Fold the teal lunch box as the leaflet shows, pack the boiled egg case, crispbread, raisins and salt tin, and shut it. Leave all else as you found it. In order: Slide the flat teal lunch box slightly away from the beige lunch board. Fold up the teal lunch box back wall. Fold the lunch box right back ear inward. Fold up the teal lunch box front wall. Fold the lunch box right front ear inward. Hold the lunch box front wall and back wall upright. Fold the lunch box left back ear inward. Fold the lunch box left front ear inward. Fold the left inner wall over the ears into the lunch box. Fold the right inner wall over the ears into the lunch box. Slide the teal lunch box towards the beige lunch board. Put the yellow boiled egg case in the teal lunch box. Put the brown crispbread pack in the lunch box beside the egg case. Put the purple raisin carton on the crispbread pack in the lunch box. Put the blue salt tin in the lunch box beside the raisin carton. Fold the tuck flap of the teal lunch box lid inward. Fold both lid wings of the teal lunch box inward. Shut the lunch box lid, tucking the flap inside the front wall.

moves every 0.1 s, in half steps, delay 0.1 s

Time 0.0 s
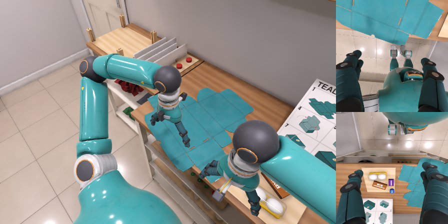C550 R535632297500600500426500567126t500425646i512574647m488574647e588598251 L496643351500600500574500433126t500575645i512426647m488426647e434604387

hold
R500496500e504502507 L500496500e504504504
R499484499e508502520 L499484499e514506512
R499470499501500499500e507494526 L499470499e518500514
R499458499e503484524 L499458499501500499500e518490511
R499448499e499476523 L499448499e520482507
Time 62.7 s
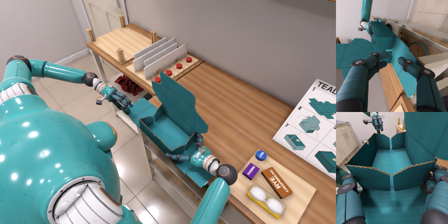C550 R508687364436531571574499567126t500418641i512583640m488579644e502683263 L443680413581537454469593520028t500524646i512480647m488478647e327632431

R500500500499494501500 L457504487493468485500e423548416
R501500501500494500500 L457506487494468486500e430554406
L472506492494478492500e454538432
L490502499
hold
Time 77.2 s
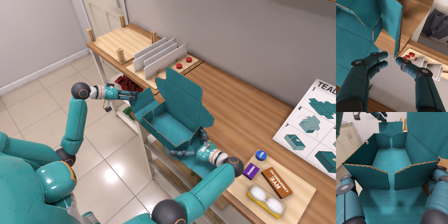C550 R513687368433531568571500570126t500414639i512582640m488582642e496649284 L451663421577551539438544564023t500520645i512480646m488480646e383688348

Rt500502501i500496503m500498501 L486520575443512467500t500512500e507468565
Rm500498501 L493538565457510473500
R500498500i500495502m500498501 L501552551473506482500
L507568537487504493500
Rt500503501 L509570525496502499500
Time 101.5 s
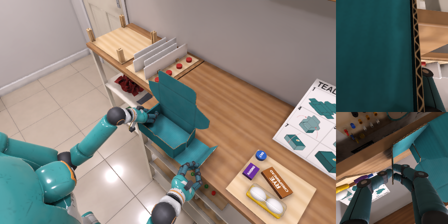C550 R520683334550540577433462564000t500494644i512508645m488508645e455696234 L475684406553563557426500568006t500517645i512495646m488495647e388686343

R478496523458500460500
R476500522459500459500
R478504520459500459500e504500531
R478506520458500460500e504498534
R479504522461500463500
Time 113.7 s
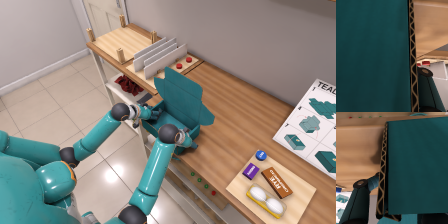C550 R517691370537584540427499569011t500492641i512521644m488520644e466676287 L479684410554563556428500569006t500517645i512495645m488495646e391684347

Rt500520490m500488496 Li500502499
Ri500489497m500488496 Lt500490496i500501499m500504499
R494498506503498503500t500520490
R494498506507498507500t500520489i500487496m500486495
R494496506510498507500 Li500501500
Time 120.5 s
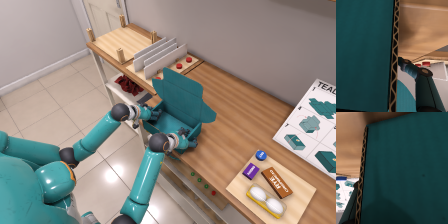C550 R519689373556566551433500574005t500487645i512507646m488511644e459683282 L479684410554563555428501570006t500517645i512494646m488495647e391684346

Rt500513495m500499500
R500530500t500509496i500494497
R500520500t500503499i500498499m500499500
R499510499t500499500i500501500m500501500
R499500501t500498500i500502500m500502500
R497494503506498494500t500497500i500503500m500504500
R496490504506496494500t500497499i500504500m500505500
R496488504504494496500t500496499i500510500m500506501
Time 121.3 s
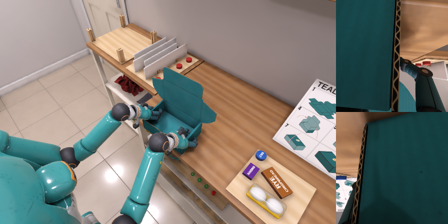C550 R519688373556565552432500573011t500483646i512509646m488513644e459683282 L480683410554563555428501570006t500516645i512493646m488495647e391684347

Rt500497499m500504502
Rt500498499i500507500m500503502
R499504499m500502501
hold
R501502499t500503500i500497500m500497500
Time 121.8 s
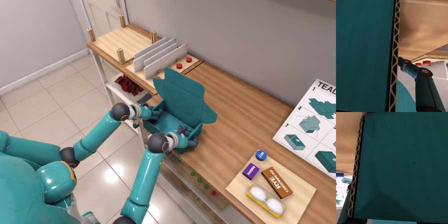C550 R518686374556563555430500572025t500477645i512519646m488519646e459683281 L480683410554563555428501570006t500516645i512493646m488494647e391684347

R504504498499502501500t500504500
R507504498499504501500i500496500m500496500
Rt500504500i500496500m500496500
R503502500t500504500i500496500m500496500
Rt500504500i500496500m500496500
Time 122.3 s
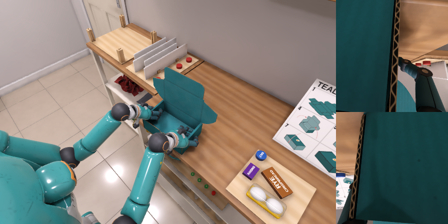C550 R519686374556563553431500573017t500481645i512515646m488515646e459683281 L480683410554563555428501570006t500516645i512493646m488494647e391684347

Rt500499500i500496500m500496500
Ri500496500m500496500
Ri500496500m500496500
Ri500496500m500496500
Ri500496500m500496500
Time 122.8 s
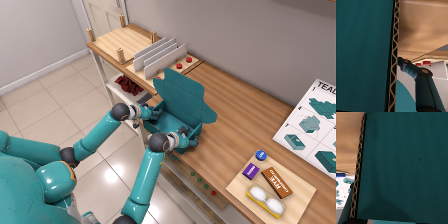C550 R519686374556563553431500573011t500481645i512510646m488509646e460683281 L480683410554563555428501570006t500516645i512493646m488494647e391684347

Ri500496500m500496500
Rt500502500i500500499m500499500 Lt500492497i500505498m500506497
Rt500505499i500499499m500498499
hold
R501504499i500498500m500497499
Rm500496499
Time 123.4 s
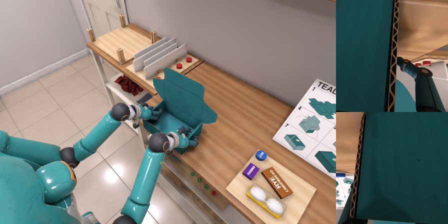C550 R519686374556563553431500573008t500482645i512506646m488508647e460683281 L480683410554563555428501570005t500516645i512493646m488494647e391684347

Rm500496498
Rt500504499i500498499m500495498
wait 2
Re511500491
R500502500e542494479
R500502500500500500500e566486469
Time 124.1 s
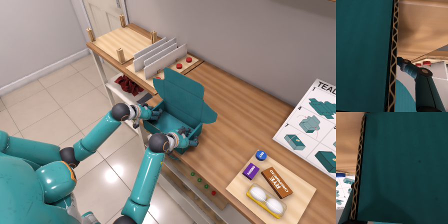C550 R519686374556563554431500573006t500483645i512506646m488507646e461683281 L480684410554563555428501570005t500516645i512493646m488494647e391684347

R500502500e573478467
R499502501e573470470
Re572464474
Re567458479
R499502501e563454480
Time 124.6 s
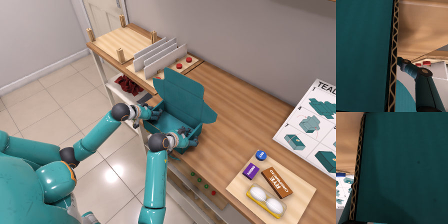C550 R520686374557563553432500573006t500483645i512505646m488507646e480676273 L480684410554563555428501570005t500516645i512493646m488494647e391684347

Re559448484
R496502502e556444487
R496500502499498501500e552440492
Re548436496
R499502501m500497499e542434499
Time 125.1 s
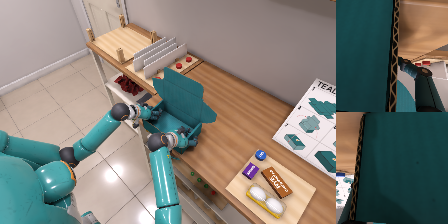C550 R519686373557563553432500573006t500482646i512505646m488507646e496661269 L480684410554563555428500570005t500516645i512493646m488494646e391684347

Re535432503
Re526442505
hold
hold
hold
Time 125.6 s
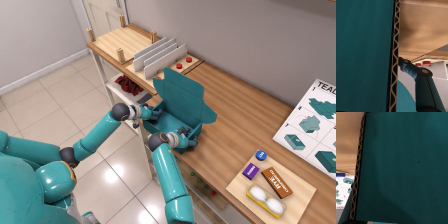C550 R520686373557563553432500573006t500482646i512505646m488507646e504646270 L480684410554563555428500570005t500516645i512493646m488494646e391684347

R501502501 L506500500
R521502504t500507497i500496499m500495498 L524500504e518490498
R543502507t500509497m500494498 L547498506
R554500510i500495499 L557500507501502501500
R557500510500502500500i500496498 L558498509
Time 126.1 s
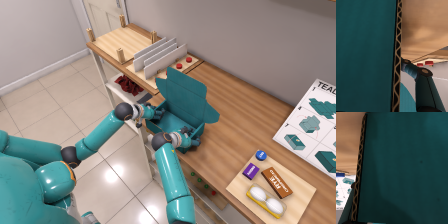C550 R524686374557563553431500573005t500483645i512505646m488506646e504646269 L484684411554563555428501570005t500516645i512493646m488494646e395681347

R555500511t500509497 L557498507
R555500511i500496498 L557498507
R554500510 L557500507
R554500510 L555500509500502500500
R554500510501502501500 L555500509
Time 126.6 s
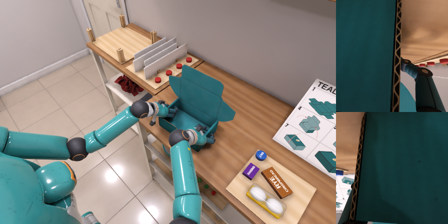C550 R539686376557563552432500574005t500483645i512504645m488506646e505643271 L500683413554563555429500570005t500516645i512494646m488494646e404672352

R548500510 L551500507
R530500506 L533500503
hold
hold
hold
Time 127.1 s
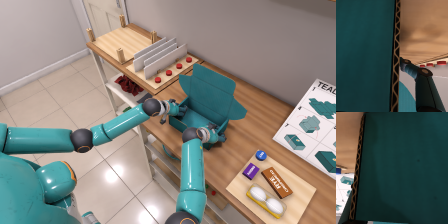C550 R549686378557563552433500574005t500483645i512504645m488506647e504641274 L510683415555563555429500571005t500516645i512493646m488494646e411663355

Rt500505498i500498499m500497499 Lt500496499i500502499m500503499
Rt500500499i500499500m500499500 Lt500501500i500501500m500501500
Rt500498500i500502500m500502500 Lt500501500i500498500m500498500
Rt500498500i500503500m500503500 L500500500t500502500i500497500m500497500
Rt500497500i500505500m500505500 Lt500503500i500496500m500495500
Rt500493500i500513501m500512500 Lt500507499i500488500m500488500
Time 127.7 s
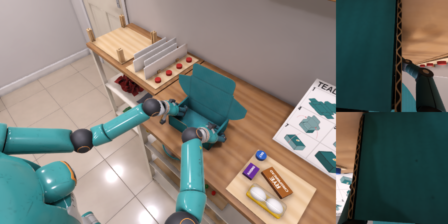C550 R549686378557563552433500574010t500480646i512506646m488508647e504641274 L510683415555563555429500571010t500519646i512492646m488493646e411663355

Rt500485500i500521501m500520500 Lt500513499i500484500m500483500
Ri500520501m500519500 Lt500509500i500486501m500485500
Rt500494500i500514500 Lt500502500
Rt500501500
Rt500502500 Lt500497500
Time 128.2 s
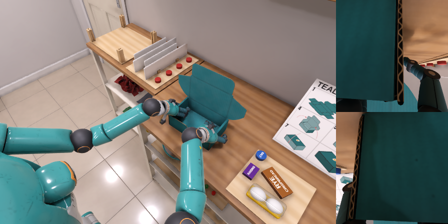C550 R549686378557563552433500574045t500466646i512528647m488528647e504641274 L510683415555563555429500571037t500530645i512476647m488475647e411663355

hold
R503488500500498500500 L501488501501496499500
R507468504500492500500 L504468504501486499500
R507448504501492499500e514466494 L504448504500484500500
R506438500500496500500 L500436503
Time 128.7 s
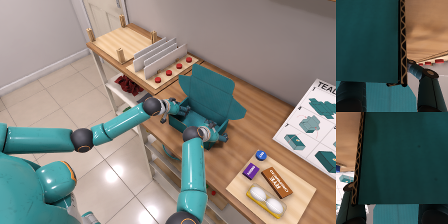C550 R550683379556563554431500572046t500467646i512531646m488531647e505640273 L510680416553563558426500567036t500527645i512475647m488474647e412661354

R503432489494496503500 L483434506494500494500
R498428473489496509500 L456436511487504485500
R499430452485496519500 L432444513481504476500
R501434435482498527500 L418450513478504471500
R512450420488502536500 L407464513480504475500e457550495
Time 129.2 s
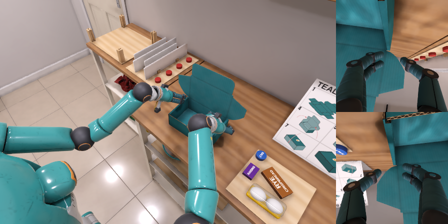C550 R550664373549570551428499570046t500467646i512531646m488531647e510627269 L502662417558562553426514566036t500527645i512475647m488474647e410663356

R531470413500512544500 L400480515488502483500e459546494
R532486409507524545500 L397490515493500490500
R509498409507534537500 L397496515494498492500
R481502413506542525500 L396494517494498492500
R457506415506550514500 L394494515496500493500
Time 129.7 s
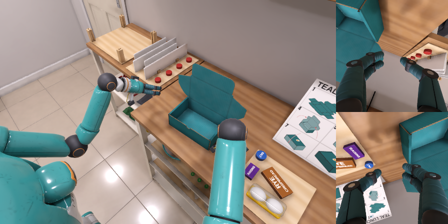C550 R554657349528585545445475580046t500467646i512531646m488531647e514621253 L475656421569557545431533564036t500527645i512475647m488474647e398676356

R444510416503554508500 L394494515496500493500e459526505
R441514416503554508500 L396496517494498492500e462522505
R441514416503554508500 L397496515494498492500e459520511
R443512418503554508500 L397494515494500492500e458516515
R444512416503556508500 L396494517494500492500e458512518
